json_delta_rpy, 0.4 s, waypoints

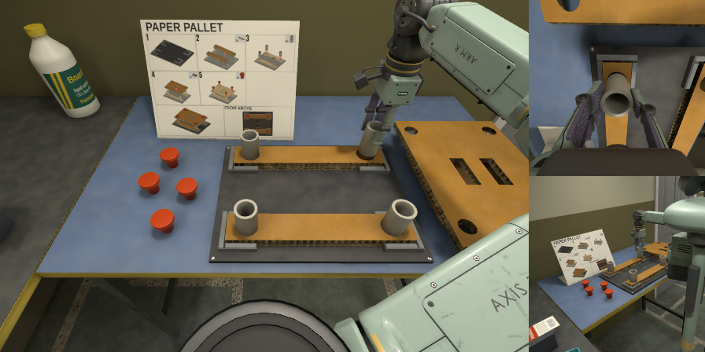R 711 -258 113, 0 0 -100, -100 -1 0, 42. Base. Head 0 49. Camera 234 0 495, 66 0 -75, 0 -100 0

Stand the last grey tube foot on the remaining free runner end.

{"arm": {"position": {"x": 0.0, "y": 0.6, "z": -8.2}, "rotation": {"roll": 0.0, "pitch": 0.0, "yaw": 0.2}, "grip": 0.33}, "base": {"forward": 0.1, "left": 0.0, "turn_left": 0.0}, "head": {"pan": 0.1, "tilt": 0.0}}
